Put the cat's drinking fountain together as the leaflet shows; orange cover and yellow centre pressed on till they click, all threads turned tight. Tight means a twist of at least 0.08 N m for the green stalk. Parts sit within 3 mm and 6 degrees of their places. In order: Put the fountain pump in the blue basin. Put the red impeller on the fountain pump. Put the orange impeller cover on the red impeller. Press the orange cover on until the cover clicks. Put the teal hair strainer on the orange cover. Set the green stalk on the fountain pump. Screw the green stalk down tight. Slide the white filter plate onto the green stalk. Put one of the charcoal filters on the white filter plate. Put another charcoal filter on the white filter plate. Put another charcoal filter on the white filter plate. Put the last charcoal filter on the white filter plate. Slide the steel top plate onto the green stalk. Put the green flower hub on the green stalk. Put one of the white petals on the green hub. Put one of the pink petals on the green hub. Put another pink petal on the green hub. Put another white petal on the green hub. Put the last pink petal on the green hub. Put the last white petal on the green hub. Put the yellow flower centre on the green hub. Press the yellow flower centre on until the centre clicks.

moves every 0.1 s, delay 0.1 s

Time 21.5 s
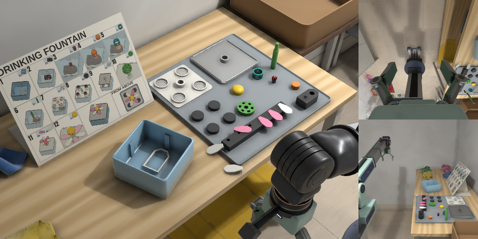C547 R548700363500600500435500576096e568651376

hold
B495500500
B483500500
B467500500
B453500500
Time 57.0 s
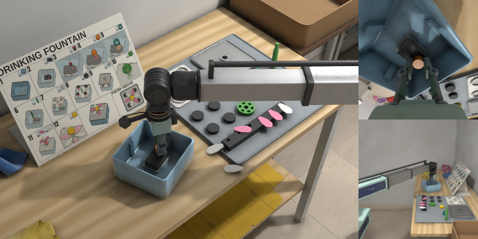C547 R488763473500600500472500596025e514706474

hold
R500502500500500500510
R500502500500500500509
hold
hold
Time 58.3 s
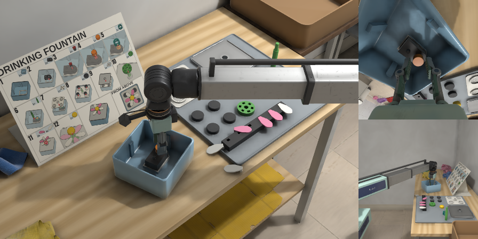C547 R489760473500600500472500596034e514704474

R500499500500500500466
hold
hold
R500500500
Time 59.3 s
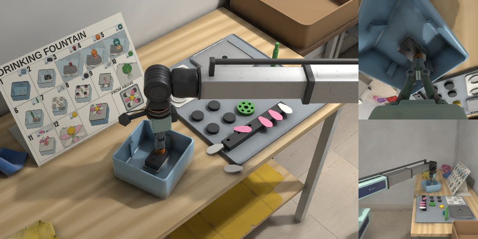C547 R488760473500600500472500596000e514704474

R500506500
R500508500
R500511500
R500513500
R499515500
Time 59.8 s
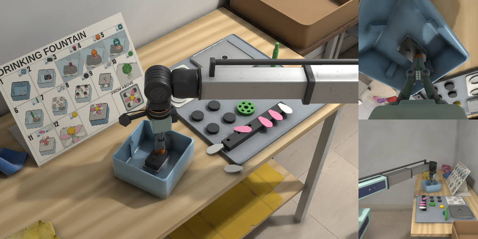C547 R488761473499600500472500596000e514704474

R499517500
R500517500
hold
R500516500
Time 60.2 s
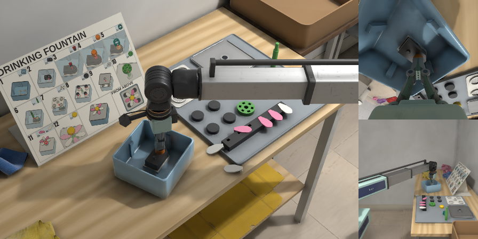C547 R488761473499600500472500596000e513705474

R500511500
R500507500
R500503500
R500500500
hold
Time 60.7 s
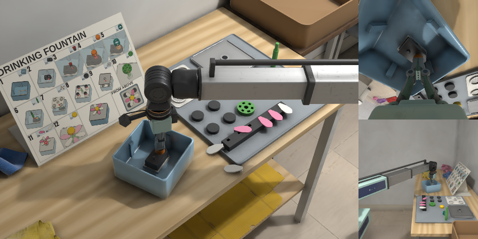C547 R488761473499600500472500596000e514705473

hold
R500500500
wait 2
R500487500
R501473502500500500506
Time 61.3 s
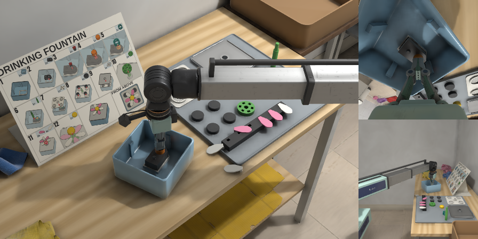C547 R488761473500600500472500596000e514704473

R507458509500502500500
R516453518500504500509
R529463532500507499500
R539477543500509500504
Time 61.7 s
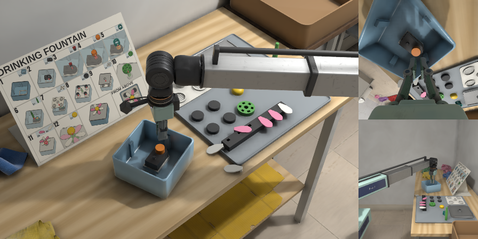C547 R491749476499600500474500597008e515695475

R546493550500510500500
R548502554500511500504
R549507554500511500500
R550509555500511499505
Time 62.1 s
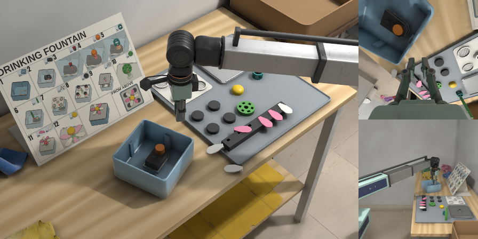C547 R504746491499600500485500599017e528691488

R550511555500511499500
R550511556500511500505
R550511556500511500500
R550511556500511500504
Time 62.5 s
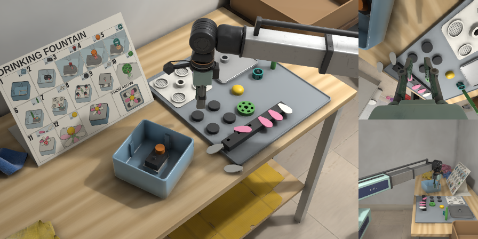C547 R519749508500600500496500600027e542694503

R550511555500511500500
R550511555500511499505
R550511555500511499500
R550511555501511499504
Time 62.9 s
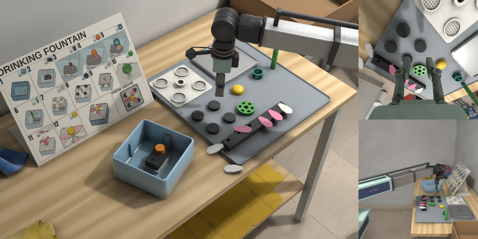C547 R536753527500600499509501600036e561697521

R550511555501511500500
R550511555501511500505
R550511555500511500500
R549511555500511500504
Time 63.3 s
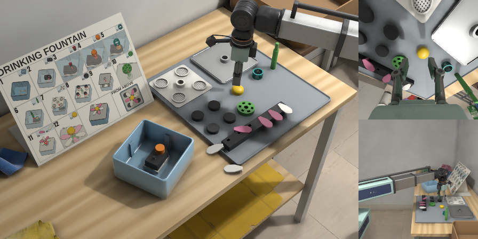C547 R550756542500600500520500598046e571700532

R548512554500511500500
R545514550500510500500
R534517538
R522518524501505499500
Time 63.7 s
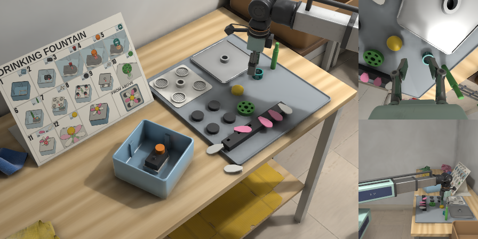C547 R564760558499600499530501595050e585703546

R511514511
hold
R501503501500500500500
hold
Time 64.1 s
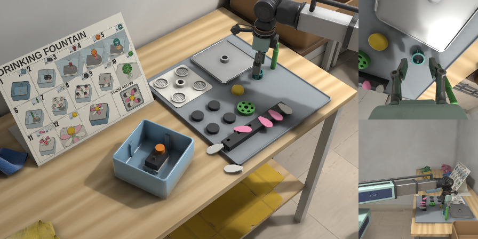C547 R568764562500600500533500594050e590707551

hold
R500500500
R500502500
R501508500
R501516500
R501519499
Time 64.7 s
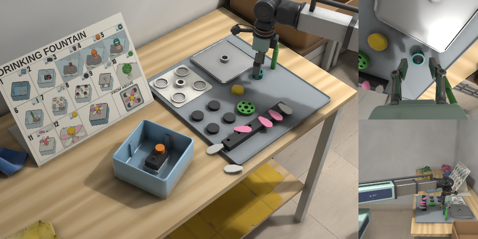C547 R568765563500600500533500594050e590708551

R500518499
R500512500
R500507500
hold
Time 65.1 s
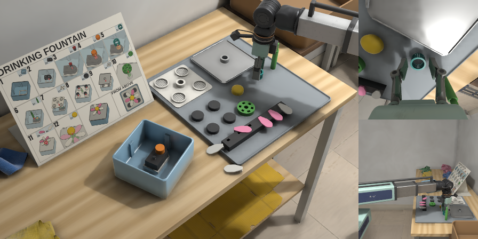C547 R568770562500600500533500594050e590712551

R500501500500500500460
R500500500500500500460
R500500500500500500460
R500500500500500500460
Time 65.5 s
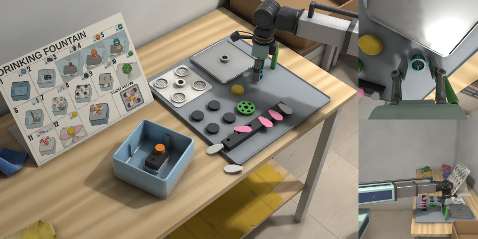C547 R568770562500600500533500594044e590712551

R500501500500500500490
R500500500500500500490
R500500500500500500490
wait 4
R495490495500499500500
R489480488500498500500
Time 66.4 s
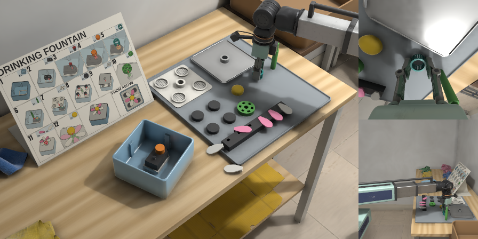C547 R568770562500600500533500594034e590712551

R477473474500495500500
R465473461500493500500
R457474452500490500500
R452475447500489500500
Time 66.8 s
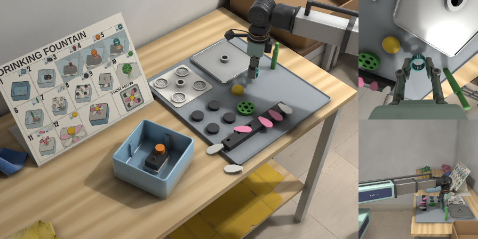C547 R559762553500600500527500596034e582705542

R451476445500489500500
R450476445500489500500
R451476445500489500500
R451476445500489500500
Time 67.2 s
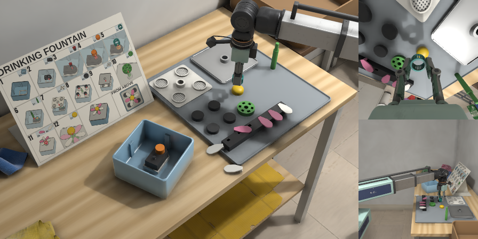C547 R546755538500600500517500599034e571700532

R451476445500489500500
R451476444499489500500
R450477444499489500500
R450477444499489500500
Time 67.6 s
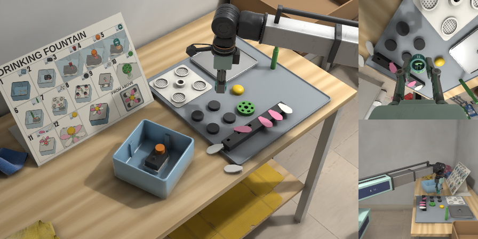C547 R531748521500600500505500600034e557694517

R450476444500489500500
R450477445500489501500
R451477445500489501500
R451477445499489501500
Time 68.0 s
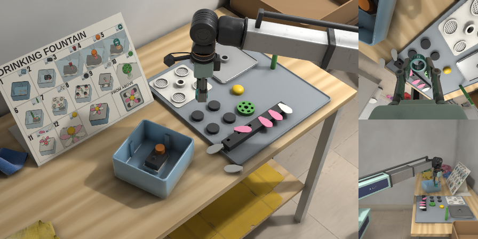C547 R516741504500600500493500600034e542688503

R450478444499489500500
R450481444500489500500
R450491444500488500500
R453503447500487500500
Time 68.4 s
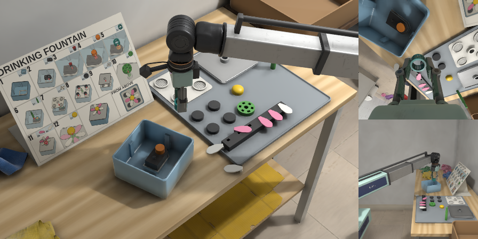C547 R501734487500600500482500598034e527681488

R462521458
R473537470499494500500
R485549483
R493553492
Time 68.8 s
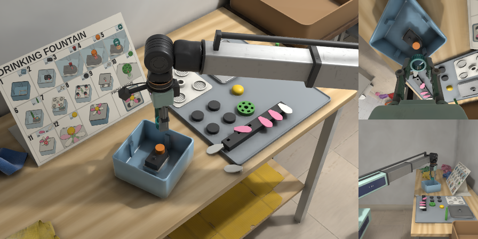C547 R489743474501600500472500596034e514688474

R498548497
R500537499
R500524500
R500512500
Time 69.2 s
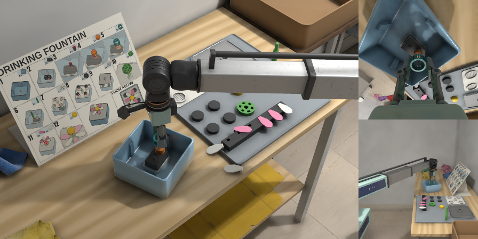C547 R489755473500600500472501596034e513698474

hold
hold
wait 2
R500501500
R500503500501500500500
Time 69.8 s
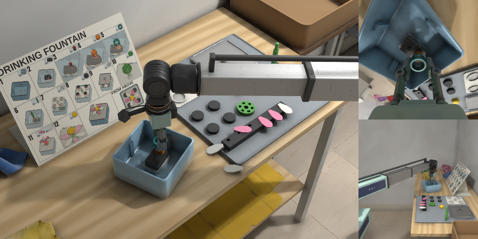C547 R489757473500600500472500596034e513701474

R500506500
R500507500
R500508500
R500508500
